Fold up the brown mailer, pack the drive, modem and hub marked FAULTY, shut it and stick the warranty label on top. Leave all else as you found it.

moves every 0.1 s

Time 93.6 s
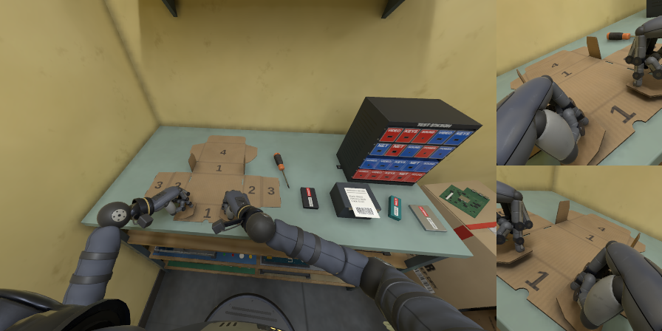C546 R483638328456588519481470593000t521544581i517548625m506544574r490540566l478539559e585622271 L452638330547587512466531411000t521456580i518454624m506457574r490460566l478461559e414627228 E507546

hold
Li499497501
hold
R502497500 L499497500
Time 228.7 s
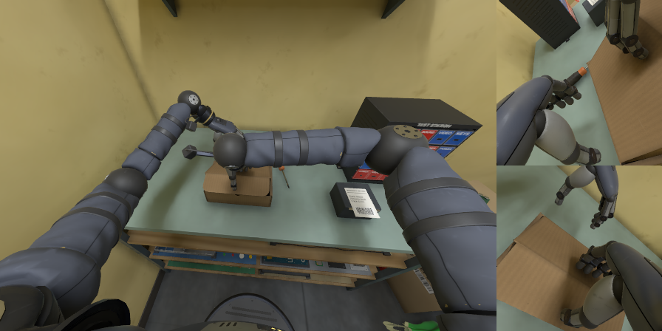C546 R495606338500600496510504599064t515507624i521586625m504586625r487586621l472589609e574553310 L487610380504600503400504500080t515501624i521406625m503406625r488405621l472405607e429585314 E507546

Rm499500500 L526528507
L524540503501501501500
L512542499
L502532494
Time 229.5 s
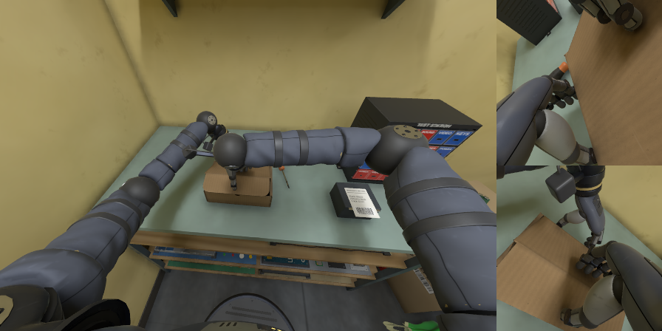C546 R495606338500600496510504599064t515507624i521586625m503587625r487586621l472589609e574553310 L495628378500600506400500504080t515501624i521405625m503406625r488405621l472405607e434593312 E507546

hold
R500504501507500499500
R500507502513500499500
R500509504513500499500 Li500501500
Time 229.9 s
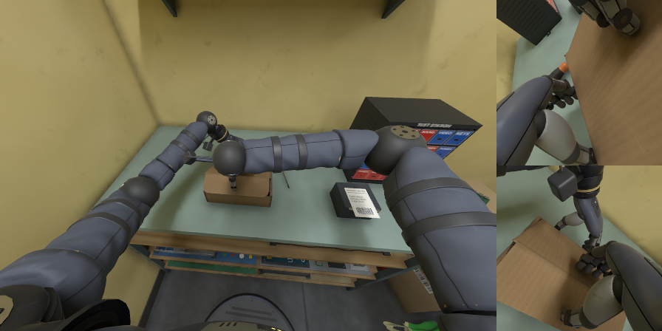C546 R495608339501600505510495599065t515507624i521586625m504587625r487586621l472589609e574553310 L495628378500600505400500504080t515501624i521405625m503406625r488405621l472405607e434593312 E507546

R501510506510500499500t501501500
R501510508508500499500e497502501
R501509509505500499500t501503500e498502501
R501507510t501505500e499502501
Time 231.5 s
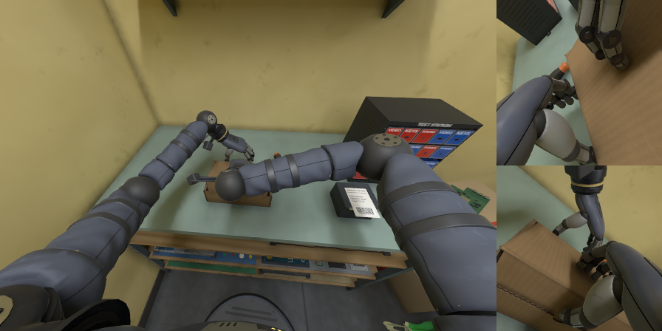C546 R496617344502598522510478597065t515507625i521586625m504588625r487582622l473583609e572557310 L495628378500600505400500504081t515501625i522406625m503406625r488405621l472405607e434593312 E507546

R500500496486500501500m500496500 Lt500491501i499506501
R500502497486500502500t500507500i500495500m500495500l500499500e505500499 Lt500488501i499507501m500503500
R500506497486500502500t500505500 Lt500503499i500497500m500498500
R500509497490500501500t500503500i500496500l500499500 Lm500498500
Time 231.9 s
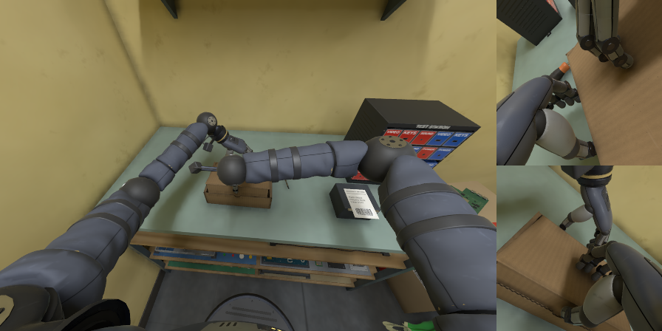C546 R496618343501600506510494599062t515510625i521585625m504589625r487581621l473582609e573559310 L495629378500600505400500504067t515492626i521412626m504408625r488405621l472405607e434593312 E507546

R500513496t500501500l500499500 Lt500508499
R499512497
R499511497l500498500
R500508497t500499500i500503500m500499500r500506500l500507500
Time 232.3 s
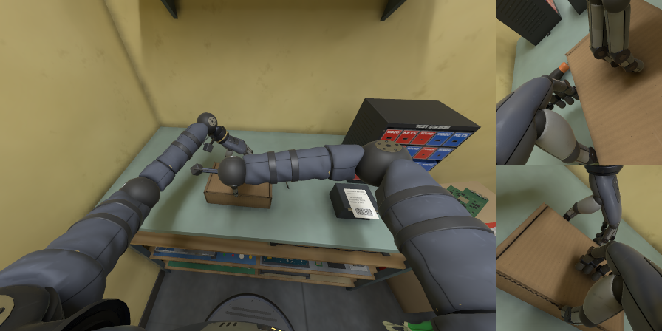C546 R496622342500600501510499599058t515511625i521582625m504586625r487581621l473581609e573561310 L495630378500600505400500504080t515501625i521406626m504406625r488405621l472405607e434594312 E507546

R500506498t500497500i500505500m500501500l500506501
hold
Ri499504500m499500500l500501500
hold
Rt500499500m499499501
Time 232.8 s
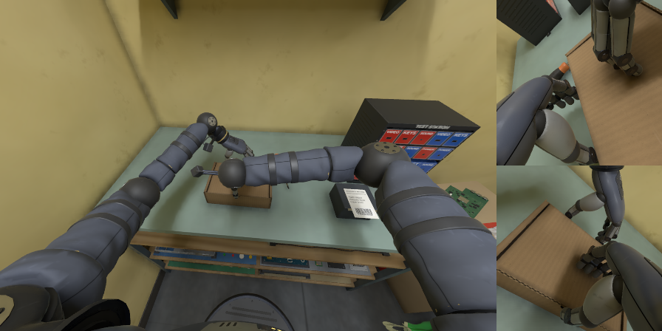C546 R496624342500600501510499599063t515508625i521587625m504587625r487586621l473588610e573562310 L495630378500600506400500504080t515501625i521406626m504406625r488405621l472405607e434594312 E507546

hold
Rm500499501l500501500
R501501499t500497500i501502500m500502501r500503500l500503499 L500500501
R500495499i501501500m500503500 L501498507
R501486500m500503500 L501492513
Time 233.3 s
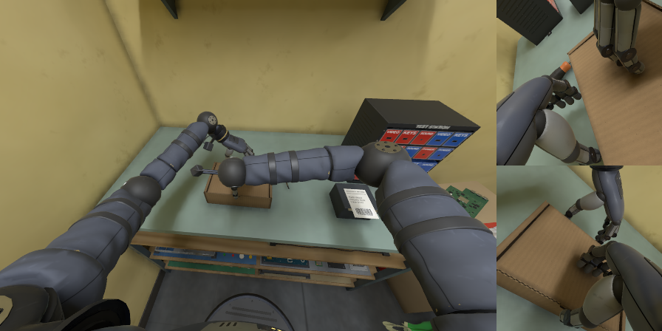C546 R496622342500600500510500599069t515505625i521589625m504589626r487589621l473590609e573562310 L495629380501600505400500504080t515501625i521406626m504406625r488405621l472405607e435593312 E507546

R503472501 L497474510
R507464502 L491457503500499500500
R520470506e522481497 L477458493502494499500
R534481511e534486494 L464470484503488498500
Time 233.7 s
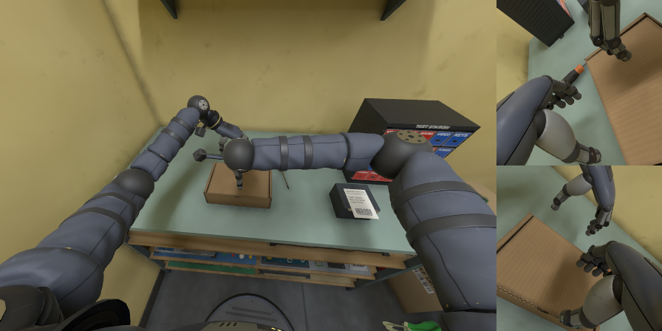C546 R502610344500600500510500599069t515505625i521589625m504590625r487589621l473590609e578555309 L488614380501600507400501498080t515501625i521406626m504406625r488405621l472405607e431588314 E507546

R542487515 L456480479503484498500
R543488515 L454483478503483498500
R543488515 L453484477503483498500
R540488514 L456485478503484498500
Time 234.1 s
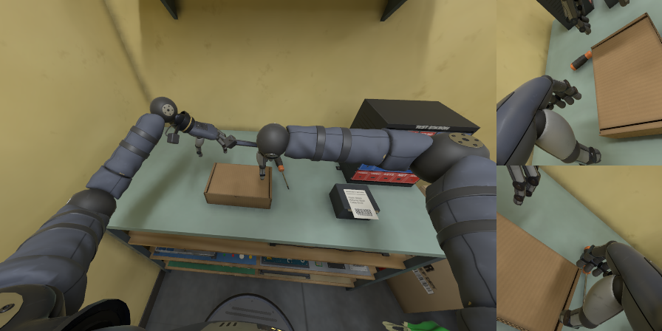C546 R518606350500600500510500599069t515505625i521589625m504590625r487589621l473590609e594553304 L471607372501599512403504476080t515501625i521406626m504406625r488405621l472405607e409592301 E507546

R525492508e519495491 L472491486502490499500
Re506495497 L490497495
R501501501
hold
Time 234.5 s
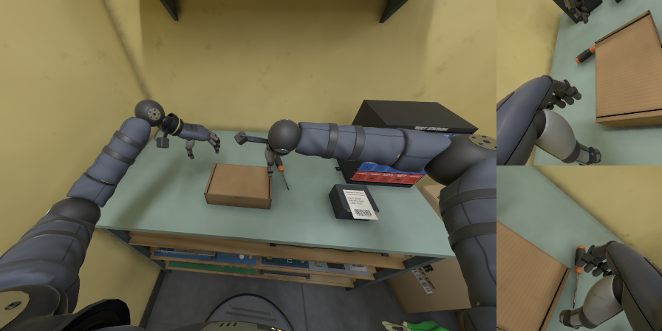C546 R524605352500600500510500600069t515505625i521589625m504590625r487589621l473590609e599552302 L463606368501599514406506468080t515501625i521406626m504406625r488405621l472405607e402593296 E507546

hold
hold
R499499499
hold
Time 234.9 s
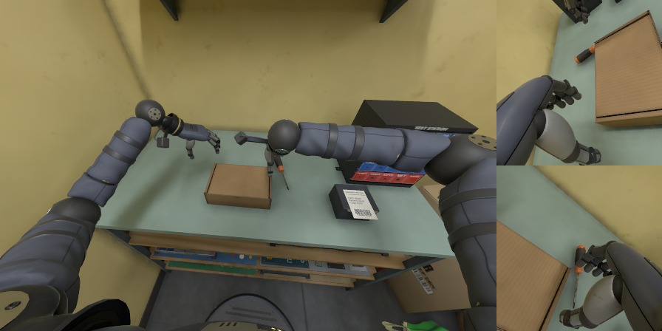C546 R524605352500600500510500600069t515505625i521589625m504590625r487589621l473590609e599552302 L464606368501599514405506468080t515501625i521406626m504406625r488405621l472405607e402593296 E507546

hold
hold
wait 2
R499500499500499501500
R498501499500499502500
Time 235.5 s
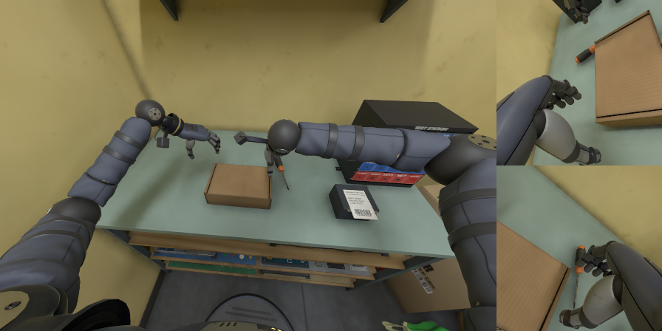C546 R524605352500600500510500600069t515505625i521589625m504590625r487589621l473590609e599552302 L464606368501599514405506468080t515501625i521406626m504406625r488405621l472405607e402593296 E507546

R498502498500498503500e503510499
R497504496500497505500e507518496
R496505495500497506500e508522495
R497505495500497508500e509525493
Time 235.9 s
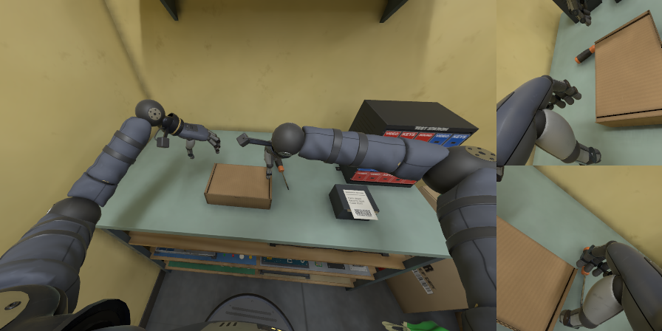C546 R522606350493600500506501600069t515505625i521589625m504590625r487589621l473590609e602559301 L464606368501599514405506468080t515501625i521406626m504406625r488405621l472405607e402593296 E507546

R498505495501496509500e511530490
R500505496502496510500e514533486
R503504496503497510500e515535483
R508504496504498510500e516536479
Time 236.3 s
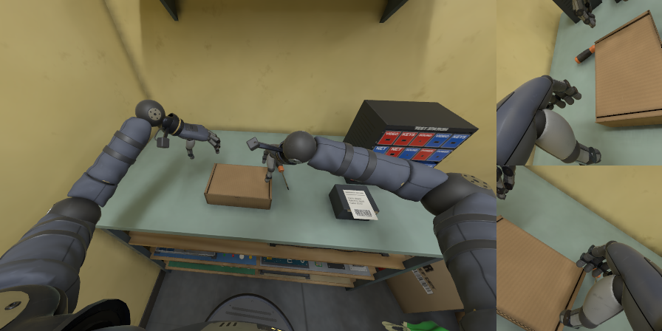C546 R522608349479598501500499600069t515505625i521589625m504590625r487589621l473590609e607572295 L464606368501599514405506468080t515501625i521406626m504406625r488405621l472405607e402593296 E507546

R513503496505499510500e517538474
R518502497506500509500e517537470
R524503498508501508500e516536466
R530503498509503506500e517533462
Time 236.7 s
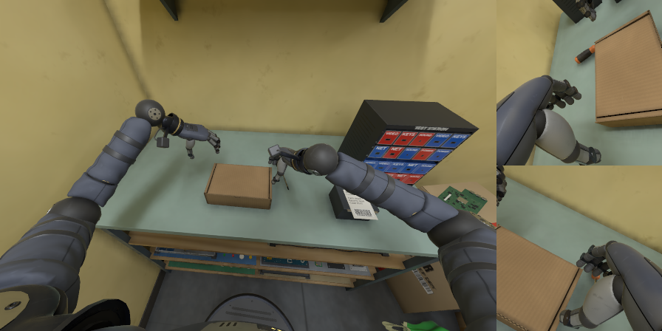C546 R529609348466594510501490599069t515505625i521589625m504590625r487589621l473590609e615588283 L464606368501599514405506468080t515501625i521406626m504406625r488405621l472405607e402593296 E507546

R535503496509504504500e516529459
R538502495509504501500e516525458
R541502493510505499500e515521457
R542502492510505497500e514516456
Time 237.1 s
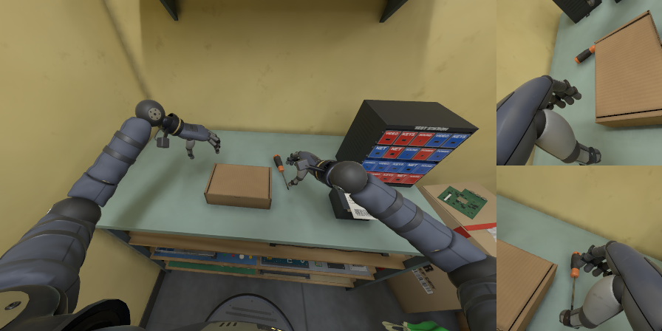C546 R545610347465590525508476597069t515505625i521589625m504590625r487589621l473590609e622599265 L464606368501599514405506468080t515501625i521406626m504406625r488405621l472405607e402593296 E507546

R543501490510505494500e513511457
R542499489509505492500e513507459
R539498487509504491500e511503462
R535496487508503491500e510499465
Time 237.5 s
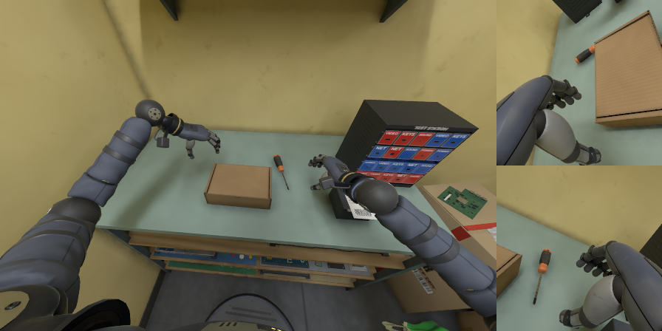C546 R563609343477589540511461592069t515505625i521589625m504590625r487589621l473590609e627602247 L464606368501599514405506468080t515501625i521406626m504406625r488405621l472405607e402593296 E507546

R531495487507502490500e508497469
R526495488506502490500e507495473
R522495489506502490500e506494477
R518494491505501491500e506494481
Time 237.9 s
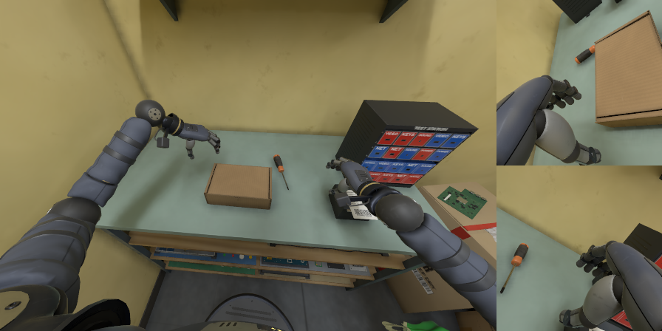C546 R576607338491586549507451587069t515505625i521589625m504590625r487589621l473590609e631600234 L464606368501599514405506468080t515501625i521406626m504406625r488405621l472405607e402593296 E507546

R514495493503500493500e504495486
R510496494502500495500e503496489
R507497496502500496500
R503498498
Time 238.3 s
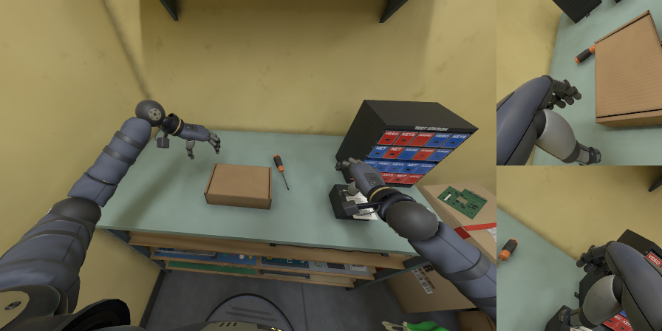C546 R581605335497585553503447585069t515505625i521589625m504590625r487589621l473590609e633598229 L464606368501599514405506468080t515501625i521406626m504406625r488405621l472405607e402593296 E507546

hold
R500500500
hold
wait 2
R506503489504500500500i500498500m500498500r500498500l499500500e509492483 L501500499499495499500t500499500i500501500m500502500r500503500l500501501e499506501
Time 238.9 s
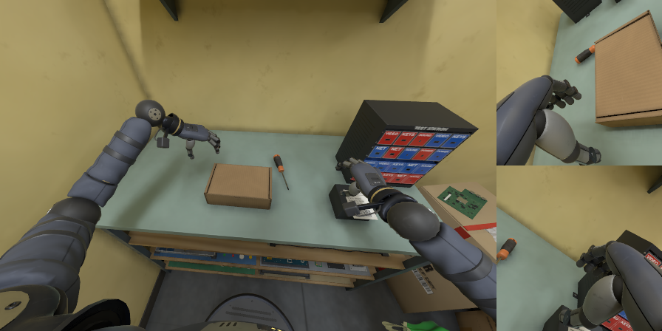C546 R582605335498584554502446584069t515505625i521589625m504590625r487589621l473589609e633597229 L464606368501599514406506467080t515501625i521406626m504406625r488405621l472405607e402593296 E507546

R512505478507500500500t500509500i500489500m500490500r500490500l500491500e511484463 L502499497499491499500t500491500i500509500m500510500r500511500l500509502
R513506473509499500500t500511500i500487500m500488500r500488500l500490500e505485453 L503498495499489499500t500489500i500511500m500512500r500513500l500510502
R512505473510498500500t500510500i500488500m500488500r500488500l500491499e491497447 L504497495499488499500t500489500i500511500m500512501r500513500l500508501
R512508471509498500500t500509500i500495500m500489500l499492499e475515440 L504500495498488500500t500490500i500510500m500505500r500505500l500506500
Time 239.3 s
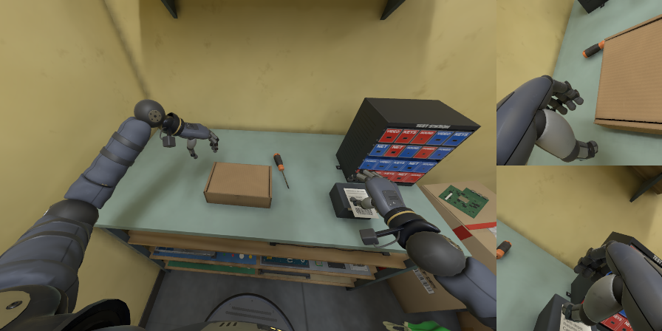C546 R587605324497576565501435576045t515516625i521575625m504576626r487576622l473578609e634591211 L465604367500599512413506451055t515489625i521418626m504419626r488420621l472416609e401593295 E507546

R515508470509499499500t500509500i500495500m500495500r500495500l500496500e462521435 L504500496499488500500t500492500i500505500m500505500r500504500l500506500
R519509467511499499500t500502500i500498500r500496500l500497500 L504500495499486499500t500498500i500504500m500504500
R522510461513498500500t501515496i499488498m500494498 L505499494498484499500t500502500i500501500m500501500
R523515460514498500500t500505499i500498500m500498500 L505499493498482499500t500495499i500505499m500502499
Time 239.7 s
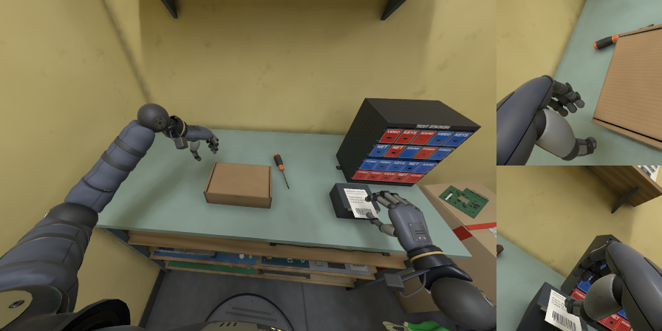C546 R594608312496566575499425566031t515524624i521570625m504571625r487571622l473574609e615598182 L467604365499599510423506436047t515485625i521423626m504423625r488422621l472421609e401594294 E507546

R521520466514498500500t501515497i500494499m500495499 L506499493498481499500t500498500i500501500m500501500
R517530480513498500500t500494502i500504501m500502501 L506500494497481499500t500495500i500502500m500502500
R513541497512498500500 L506500495497481499500t500501500i500498500m500500501
R508536506509499500500e471534516 L506499495498481499500
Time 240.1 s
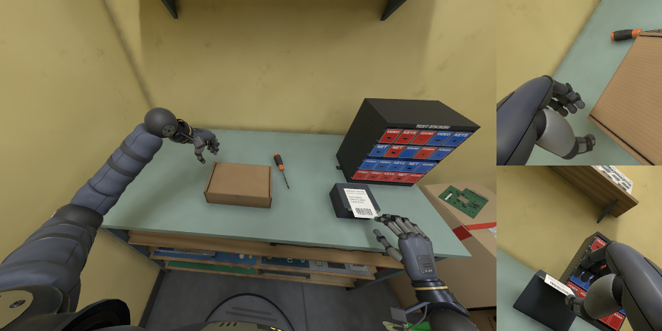C546 R603622303495548587497412548030t515525625i521570625m504570625r487571622l473573609e593608173 L469603361499600506448504415043t515482624i521425625m504424626r488423621l472421609e403596294 E507546

R503518505e486518510 L506499494498481499500m500499500
L506498493498482499500
L505498492498482499500
L505499493498481499500
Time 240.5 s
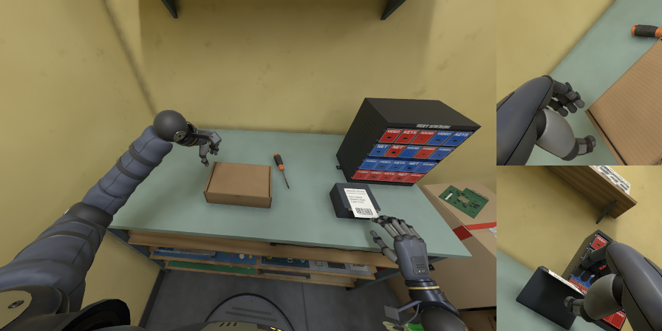C546 R603624304494547588497412547032t515523625i521570625m504570626r487571622l473573609e589612176 L472603358499600503473502404045t515483624i521424625m504423625r488423621l472421609e407597297 E507546

R500500500 L506500494497481499500
L505499495498485499500
hold
L500500499
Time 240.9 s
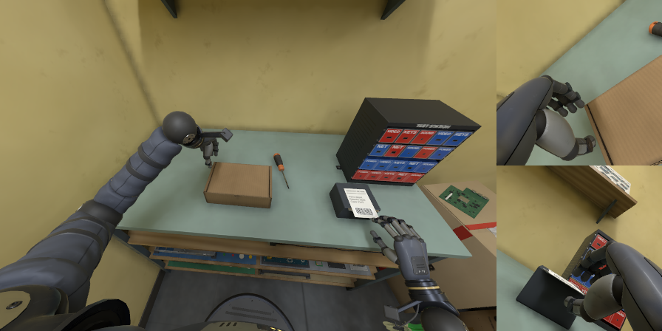C546 R603624304494547588497412547032t515523625i521570625m504570626r487571622l473573609e589612175 L473602357500600501490501400045t515483624i521424625m504423625r488423621l472421609e411599299 E507546

hold
hold
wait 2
R500500500 L500500500
R500500501
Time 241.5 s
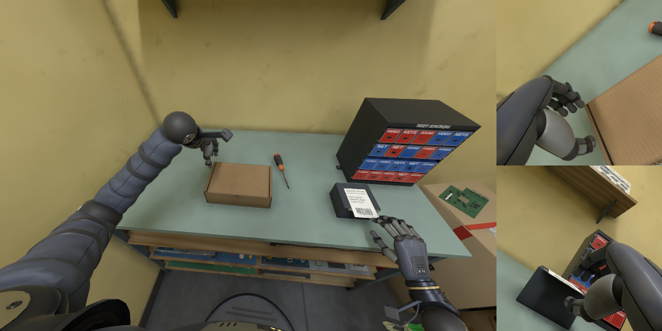C546 R603624304494547588497412547032t515523625i521570625m504570626r487571622l473573609e589612175 L473603357500600501490501401045t515483624i521424625m504423625r488423621l472421609e412599299 E507546

hold
hold
hold
R500501513 L500500500
R499503526
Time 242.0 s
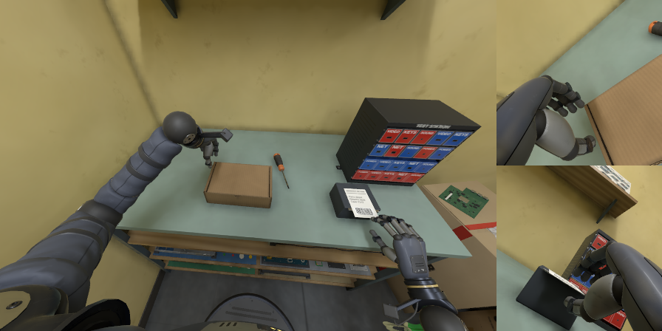C546 R603624306494547588497412547032t515523625i521570625m504570626r487571622l473573609e590613177 L473602357500600501490501401045t515483624i521424625m504423625r488423621l472421609e412599299 E507546

R499503528
R499502521
R499500511
hold
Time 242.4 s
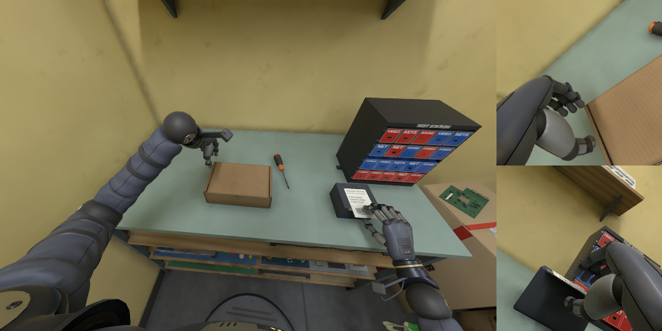C546 R602625315494547588497412547032t515523625i521570625m504570626r487571622l473573609e593617185 L473603357500600500490500401045t515483624i521424625m504423625r488423621l472421609e412599299 E507546

hold
hold
Rt500506500i500496500m500495500r500496500l500496500
Rt500507500i500495500r500495500l500495500
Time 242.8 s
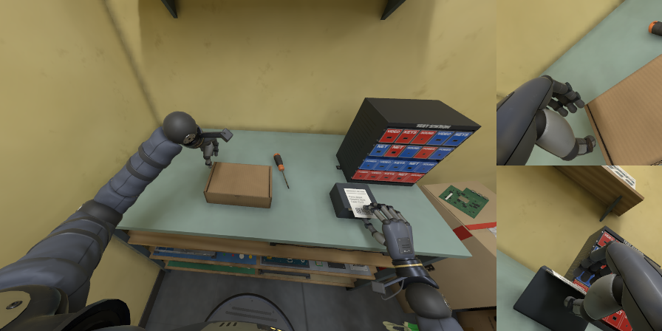C546 R602625315494547588497412547032t515523625i521570625m504570626r487571622l473573609e594617185 L473603357500600501490501401045t515483624i521424625m504423625r488423621l472421609e412599299 E507546

Rt500507500i500495500m500494500r500495500l500495500
Rt500506500i500495500m500494500r500495500l500495500 L500500500
Rt500505500i500495500m500494500r500495500l500495500
Rt500506500i500495500m500494500r500495500l500495500
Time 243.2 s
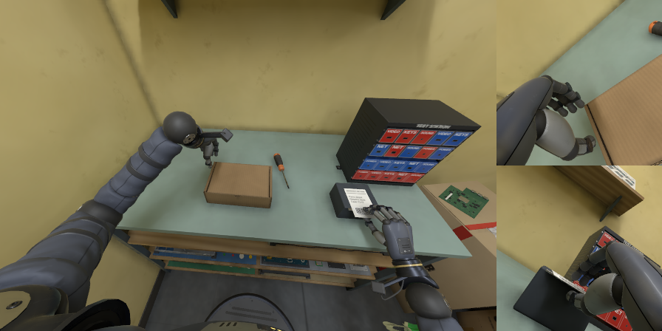C546 R602625315494547588497412547014t515533625i521563626m504561626r487563622l473565609e594617185 L473603357500600501490501401045t515483624i521424625m504423625r488423621l472421609e412599299 E507546

Rt500506500i500495500m500494500r500495500l500495500
Rt499506500i500495500m500494500r500495500l500495500
Rt499506500i500494500m500494500r500495500l500495500
Ri500494500m500497500r500495500l500495500
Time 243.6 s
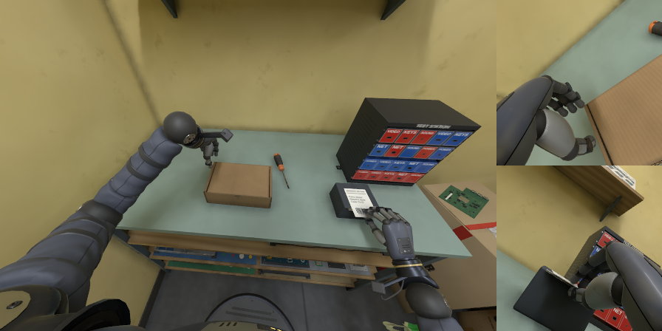C546 R602625315494547588497412547001t515539625i521556626m504555626r487557622l473559609e594617185 L473603357500600501490501401045t515483624i521424625m504423625r488423621l472421609e412599299 E507546

Rt500502499i500494500m500499499r500495500l500495500
Rt501508496i500497498m500496497r500493500l500493500
Rt502515494i500494496m501494497
Rt502520492i499492495m501493497r501497499
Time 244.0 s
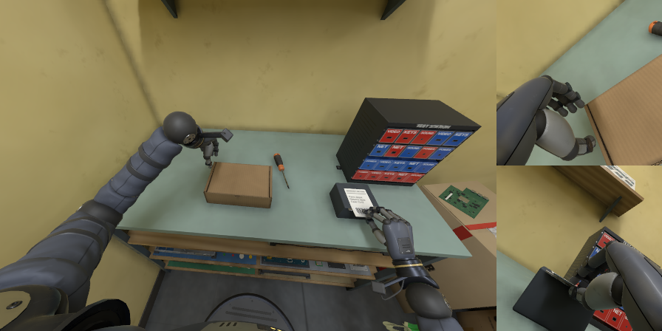C546 R602625315494547588497412547000t515541624i521554625m504554626r487552623l473552609e594617185 L473603357500600501490501401045t515483624i521424625m504423625r488423621l472421609e412599299 E507546

Rt502518493r501495498
Ri499492497
hold
Rt502516494
hold
R500501500
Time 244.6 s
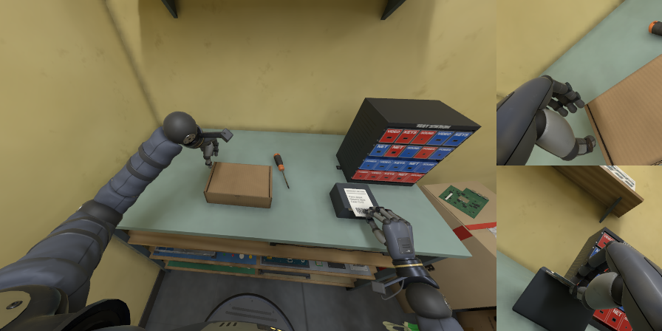C546 R602625315495547588496411546000t515542624i520554625m504554626r487552623l473551609e594617185 L473603357500600501490501401045t515483624i521424625m504423625r488423621l472421609e412599299 E507546

R500496498r502494497
R500488496
R499472489
R498457482r500498499
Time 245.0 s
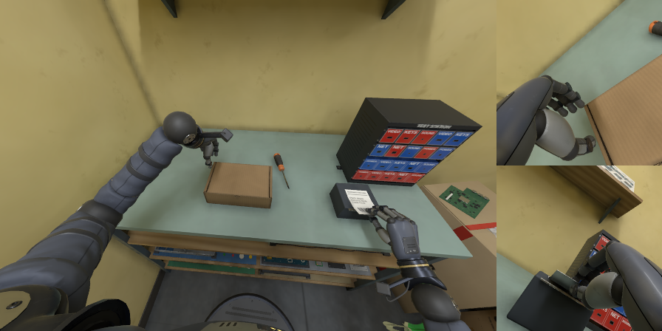C546 R602619313495547588497412547000t515543624i520554625m504553626r488547620l473551609e596614182 L473603357500600500490500401045t515483624i521424625m504423625r488423621l472421609e412599299 E507546

R497451483500499500500
R494455490500497500500
R484472502499491500500
R475488513498485499500
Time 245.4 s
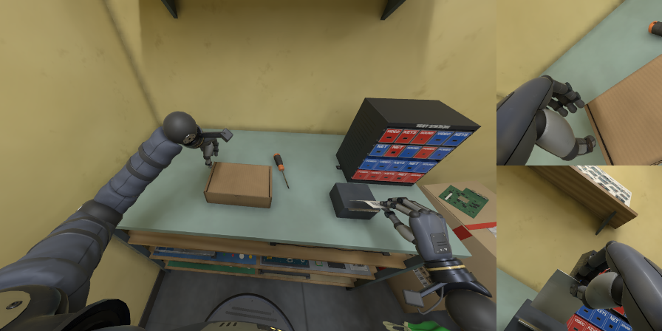C546 R599602309489548587494412548000t515543624i520554625m504553626r488547620l473551609e606603178 L473603357500600501490501401045t515483624i521424625m504423625r488423621l472421609e412599299 E507546

R470496517498482499500
R469498517498482499500
R468498517498482499500
R467497518497482499500
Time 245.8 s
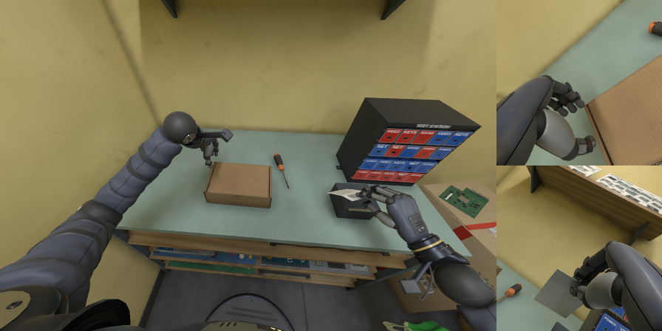C546 R584600316467551580480414547000t515543624i520554625m504553626r488547620l473551609e623596190 L473603357500600501490501401045t515483624i521424625m504423625r488423621l472421609e412599299 E507546

R468497518497482500500
R469497517497482500500
R469497517498482499500
R469497517498482499500e517489549
